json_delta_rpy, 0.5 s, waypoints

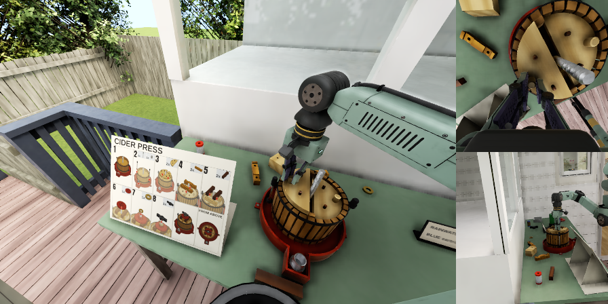R 608 -19 986, 0 0 -100, -53 -85 0, 14. Base. Head 22 40. Camera 235 32 1350, 71 29 -64, 38 -93 0

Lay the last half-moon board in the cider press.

{"arm": {"position": {"x": 0.4, "y": -0.3, "z": -24.4}, "grip": 0.06}, "base": {"forward": 0.0, "left": -0.1, "turn_left": 0.0}, "head": {"pan": -0.1, "tilt": 0.0}}
